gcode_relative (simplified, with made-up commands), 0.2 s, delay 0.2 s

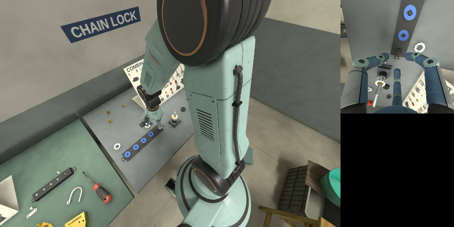R 321 -29 93, -1 -1 -100, 96 -27 -1, 42, tips 0 -29 146, 25 14 147, -25 14 147. Base. Camera 23 159 672, 41 -41 -82, -71 -71 0

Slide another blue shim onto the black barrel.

G91 G1 X0.8 Y14.7 Z-13.5 A0.0 B0.0 C0.4 S41.7
